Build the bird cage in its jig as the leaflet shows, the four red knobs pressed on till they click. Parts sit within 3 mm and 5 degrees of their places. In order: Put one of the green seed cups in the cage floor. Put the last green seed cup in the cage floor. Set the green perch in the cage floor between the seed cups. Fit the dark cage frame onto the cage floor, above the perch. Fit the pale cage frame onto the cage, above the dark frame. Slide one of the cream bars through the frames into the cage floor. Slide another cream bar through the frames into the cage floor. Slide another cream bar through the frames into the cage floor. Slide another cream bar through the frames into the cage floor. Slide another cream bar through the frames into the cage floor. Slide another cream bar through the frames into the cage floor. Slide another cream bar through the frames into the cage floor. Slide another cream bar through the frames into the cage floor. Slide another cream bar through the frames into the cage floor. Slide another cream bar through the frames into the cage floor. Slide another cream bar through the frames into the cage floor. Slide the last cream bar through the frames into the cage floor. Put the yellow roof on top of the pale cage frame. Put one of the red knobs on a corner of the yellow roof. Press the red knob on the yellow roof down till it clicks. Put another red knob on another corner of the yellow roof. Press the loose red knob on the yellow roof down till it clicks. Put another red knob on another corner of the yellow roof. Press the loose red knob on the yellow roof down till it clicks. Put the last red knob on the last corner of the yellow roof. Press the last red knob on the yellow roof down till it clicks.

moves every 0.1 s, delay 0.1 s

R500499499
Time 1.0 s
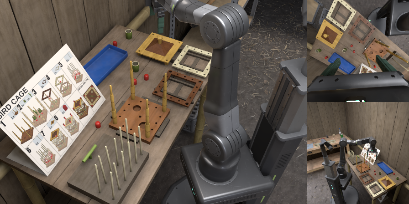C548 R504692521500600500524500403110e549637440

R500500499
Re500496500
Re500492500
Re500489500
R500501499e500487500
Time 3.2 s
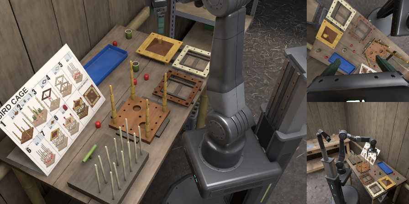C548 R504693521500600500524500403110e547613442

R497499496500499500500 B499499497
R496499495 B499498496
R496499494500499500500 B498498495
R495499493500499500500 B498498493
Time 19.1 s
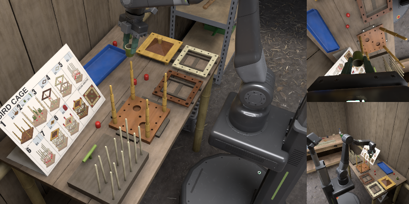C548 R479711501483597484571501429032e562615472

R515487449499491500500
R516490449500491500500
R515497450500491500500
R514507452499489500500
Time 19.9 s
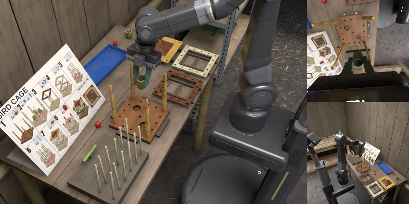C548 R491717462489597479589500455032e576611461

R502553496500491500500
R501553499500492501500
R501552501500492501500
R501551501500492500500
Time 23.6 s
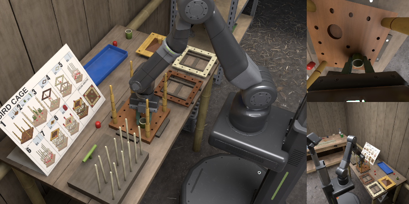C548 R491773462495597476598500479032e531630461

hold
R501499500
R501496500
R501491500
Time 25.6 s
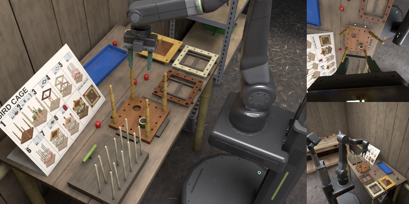C548 R489711482496598482598500479056e570613465

R494516552505500499500
R494517552505500499500
R493516552506500499500
R493516551506500499500
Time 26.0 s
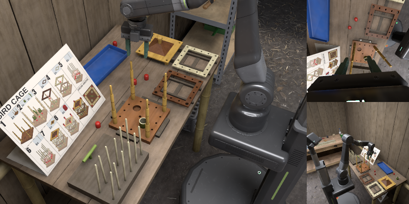C548 R486717505498599489598500479056e559616472

R494516551506500499500
R494516552505500499500
R493516552505500500500
R493517552506500500500
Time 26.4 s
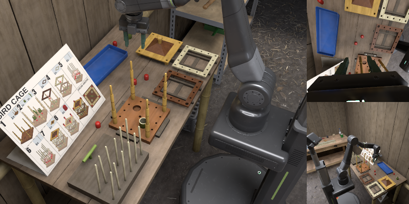C548 R482724528500600496598499479056e549622482

R494516551506500499500
R493516551505500499500
R493516551505500499500
R493516551506500500500
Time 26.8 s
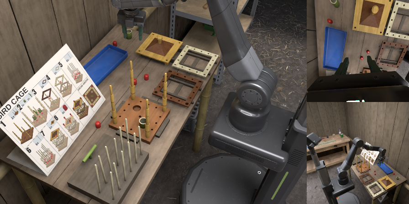C548 R479731551501600503598499479056e540630494

R493515551506500500500
R493515551505500499500
R493516551505500499500
R493516551506500499500
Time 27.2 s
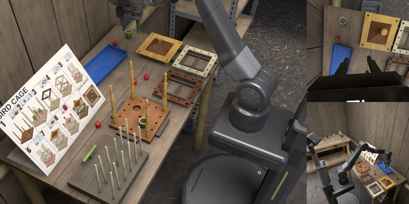C548 R476738574503599511598499478056e532641506

R493515550506500500500
R493515551506500500500
R493515549505500499500
R494516546505500499500
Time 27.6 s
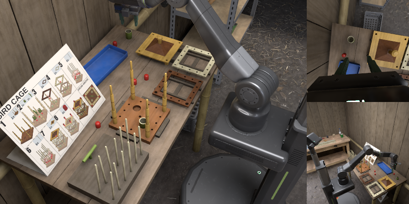C548 R473745596504598518598500478056e526657518

R495519536504500500500
R497524522503500500500
R498524510
R499518503
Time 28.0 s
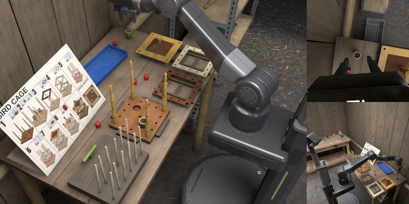C548 R471754613506597523598499478056e522673528

R500509500
hold
R500500498
hold
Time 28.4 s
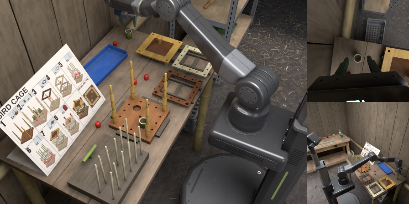C548 R470760614506597523598500478056e521677529

hold
hold
hold
R501498498
hold
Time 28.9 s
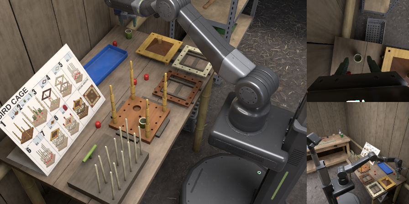C548 R470760613505597523598500478056e521677529

hold
hold
R500503498
R500508498
R500515498500499500500
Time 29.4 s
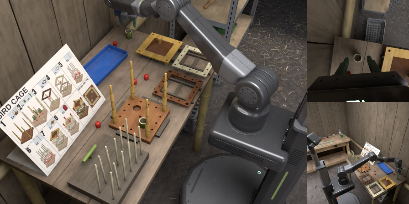C548 R470761613505597524598500478056e521676529

R500520498
R500522498
R500520498
R500515499
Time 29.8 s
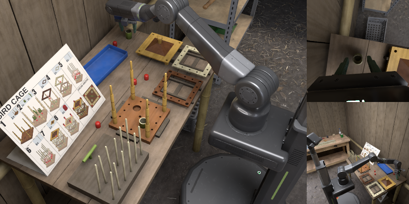C548 R470770613505597523598500479056e519680530

R501510499
hold
hold
R500499499
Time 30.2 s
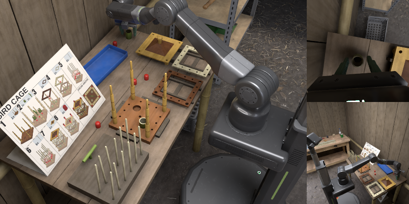C548 R470774613505597523598500479056e519683530

hold
hold
hold
R501498499501500500460
R501498499501500500460
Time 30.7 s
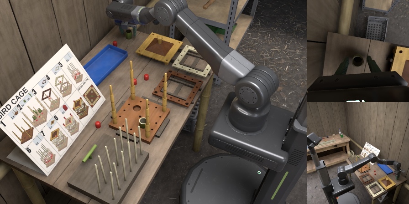C548 R470774613505597524598500479056e519683530

R500499499500500500460
hold
hold
hold
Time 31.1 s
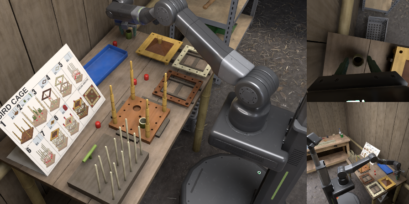C548 R470774613505597524598500479053e519683530

R501498498500500500460
R501499498500500500490
R500496499500500500490
R500491499500500500490
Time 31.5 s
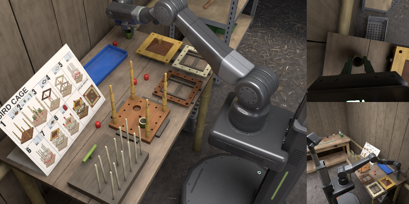C548 R470774613505597524598500479033e519683530

R501483494
R502475487500501501500
R504472475500502500500
R505473462500502500500
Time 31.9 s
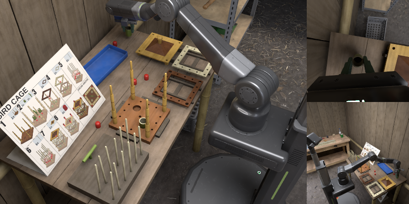C548 R470766609505597524598501478033e520677528

R505474454500502500500
R506474452500503500500
R506475451500503499500
R506475451500503499500
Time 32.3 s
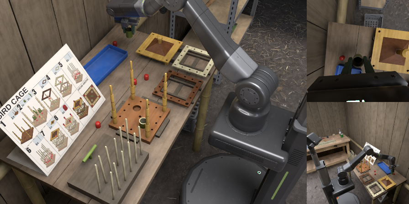C548 R472756592505597524597501475033e524657516

R506474452499503500500
R506474452499503500500
R506475452500503500500
R505475451500503500500
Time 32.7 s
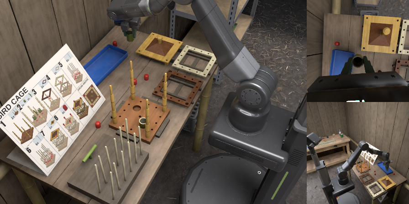C548 R475744569507597524595501470033e529642502

R506474451499503500500
R506474452499503499500
R506475452499503499500
R506475452499503500500
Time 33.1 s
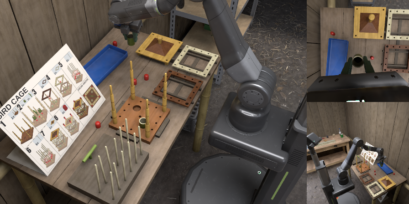C548 R478733548508597523594500466033e537631489

R506475452500503500500
R506475452500503500500
R505475452499503500500
R506474452499503500500
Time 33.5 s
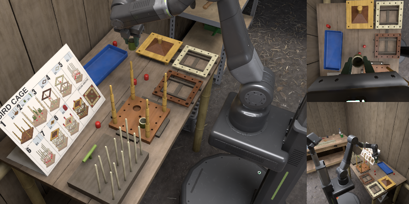C548 R480722527509597523592501462033e546622477

R506475452
R506475452499503500500
R506480451499503500500
R506488451500503499500
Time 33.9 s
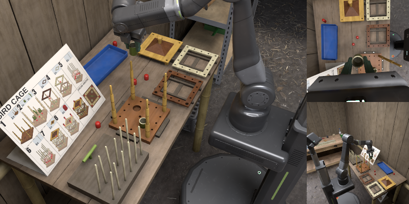C548 R482713508509597523591501458033e556617467

R505502456500503499500
R504517464499502500500
R502532475
R501544485499501500500
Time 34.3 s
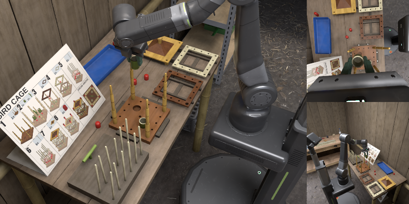C548 R485713489511597523589501455033e560615461

R501552493
R501553498
R501553500
R501553500
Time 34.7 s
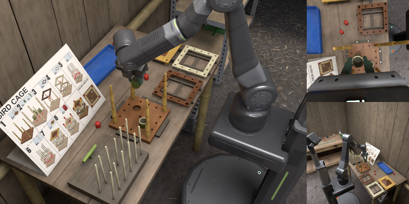C548 R485738485512597522589500454033e549620459

R501549500
R501542500
R501532501
R501521501
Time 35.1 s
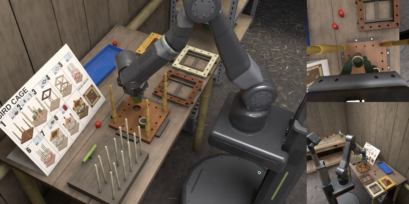C548 R485758485512597522589500454033e534628459

R501511500
hold
hold
hold
hold
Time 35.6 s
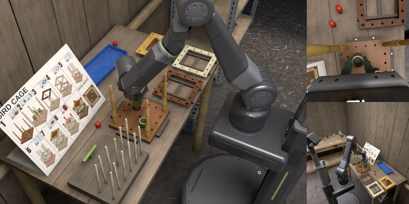C548 R485763485511597522589500454033e530631459

hold
R502499501
R502499502
hold
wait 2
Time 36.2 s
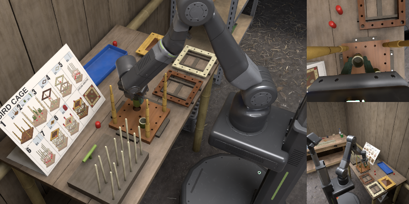C548 R485763485511597522589500454033e530631459

hold
R501500500
hold
hold
R501499500
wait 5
R500503500
R500507500
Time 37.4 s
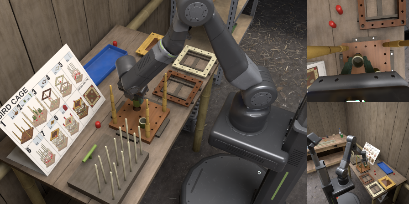C548 R485763485511597522589500454033e530631459

R501510500
R502511500
R501510500
R500507500
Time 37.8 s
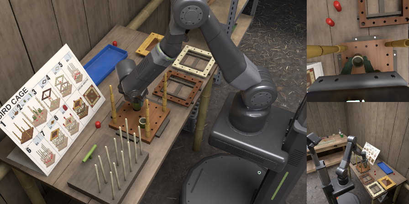C548 R485768485511597522589500454033e527633459

R501507500
R501507500
R501506500
R501505500
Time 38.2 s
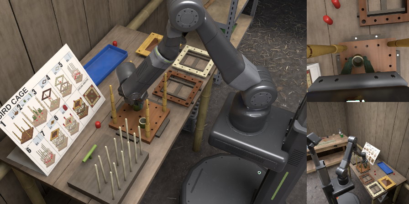C548 R485771485511597522589500454033e524635459

R502503500
hold
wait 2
R501500500500500500513
hold
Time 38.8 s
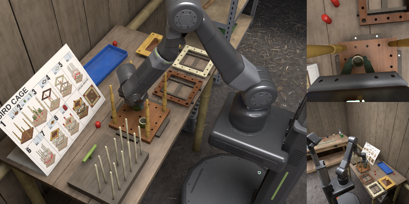C548 R485772485511597522589500454033e523636459

hold
hold
R501499501
hold
R501496500
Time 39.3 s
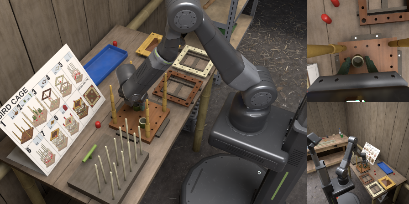C548 R485773485511597522589500454046e523637459

R501491500
R501481500
R501470500
R501460500
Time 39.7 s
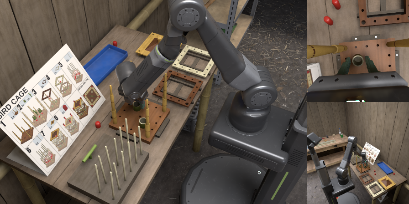C548 R485769485511597522589500454046e526634459

R501452500
R502447500
R501446500
R501446500
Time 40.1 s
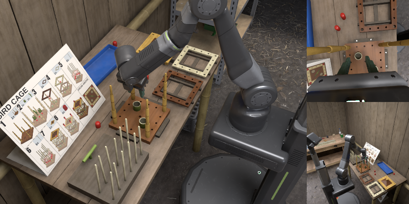C548 R485748485511597522589500454046e540624459

R501447500500500500500
R499448496
R495450490
R489458482
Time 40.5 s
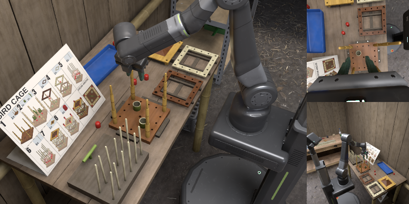C548 R484725484511597522589500454046e554617459

R483471473499500500500
R478487464
R474501459499500501500
R473511457498500501500
